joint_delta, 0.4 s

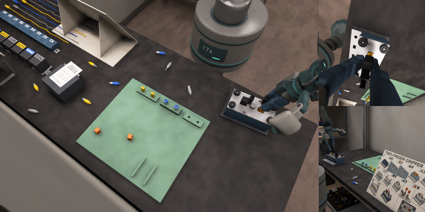R joints -44 33 104 -16 53 140, 427 311 116, 4 -27 -96, 100 9 1, 21. Torso joints 220. Base. Camera 948 195 810, -41 -27 -87, -53 85 -1

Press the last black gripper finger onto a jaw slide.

R503502501499497499479
